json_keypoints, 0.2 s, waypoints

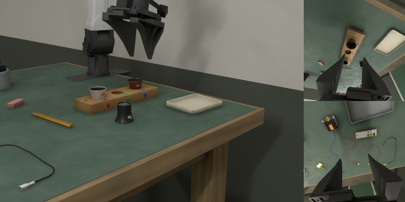R 400 -296 127, 3 1 -100, 2 100 1, 75. L 339 240 108, 4 -24 -97, 98 21 -1, 51. Camera 998 -303 248, -72 63 -29, 66 75 0
{"right": {"points": [396.9, -297.2, 246.7, 399.0, -343.8, 126.4, 400.9, -248.8, 127.1]}, "left": {"points": [334.2, 268.9, 224.4, 373.9, 247.3, 107.7, 304.5, 232.2, 108.5]}}

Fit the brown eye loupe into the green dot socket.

{"left": {"points": [330.6, 268.5, 215.7, 369.6, 243.7, 99.4, 299.4, 232.7, 100.0]}}
